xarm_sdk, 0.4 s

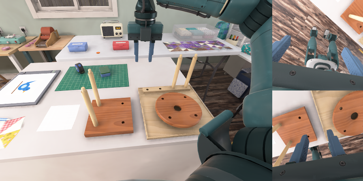R 460 -296 273, 1 1 -100, -52 -86 -1, 40. L 390 148 414, 0 0 -100, 0 -100 0, 110. Base. Head -31 40. Camera 102 -44 479, 65 -40 -64, -52 -85 0
right.set_servo_cartesian([459.9, -295.8, 272.6, -179.5, -0.1, -31.1])
right.set_gripper_position(308)
left.set_servo_cartesian([390.1, 147.7, 414.5, 179.9, 0.0, 0.1])
left.set_gripper_position(850)
base.move(0.0, 0.0, 0.0)
head.move(-31.4, 40.1)

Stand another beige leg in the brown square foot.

right.set_servo_cartesian([463.6, -397.5, 271.8, -179.7, -0.5, -38.5])
left.set_servo_cartesian([390.0, 147.5, 414.6, 179.9, 0.0, 0.1])
base.move(-0.1, 0.1, 0.0)
